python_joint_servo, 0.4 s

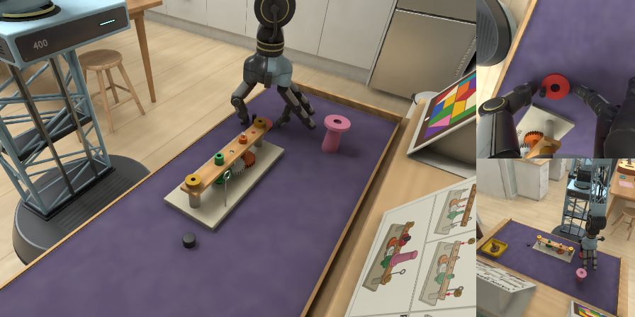R joints -8 41 9 109 -11 31 -1, 672 160 836, 1 0 -100, 90 43 0, 66, tips 0 -46 176, 30 125 156, 0 43 178, -30 122 160. Torso joints 491. Camera 934 -464 1277, -35 67 -65, 87 49 4
arm.servo_j([-0.134, 0.707, 0.157, 1.894, -0.199, 0.549, -0.026])
arm.gripper.move(0.066)
arm.move_thumb(0.000, -0.046, 0.176)
arm.move_index(0.030, 0.125, 0.156)
arm.move_middle(0.000, 0.043, 0.178)
arm.move_ring(-0.030, 0.122, 0.160)
torso.move(0.491)

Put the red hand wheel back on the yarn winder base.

arm.servo_j([-0.134, 0.710, 0.154, 1.897, -0.201, 0.541, -0.025])
arm.gripper.move(0.058)
arm.move_thumb(0.000, -0.041, 0.176)
arm.move_middle(0.000, 0.038, 0.178)
arm.move_ring(-0.030, 0.125, 0.157)
